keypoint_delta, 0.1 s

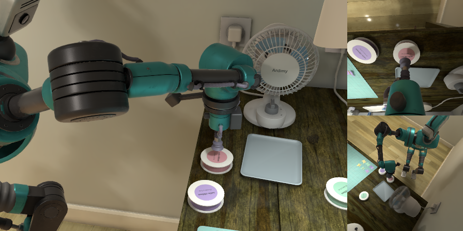R 87 476 617, 0 100 0, -1 0 100, 40. Camera 521, 0 54 84, 100 1 0

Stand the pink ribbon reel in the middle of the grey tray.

R499503501
